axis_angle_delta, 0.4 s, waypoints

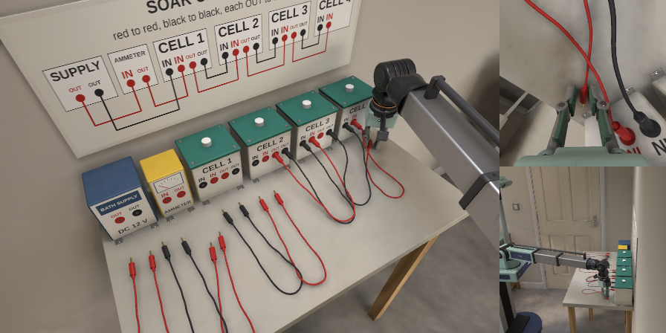R 885 -288 19, 7 -6 -100, 65 76 0, 21. Base. Camera 441 306 629, 64 -29 -72, -47 -88 -6

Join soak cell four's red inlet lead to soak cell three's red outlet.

position: 0.0 0.0 -0.1; gripper: 0.0
base: 0.0 0.0 0.0
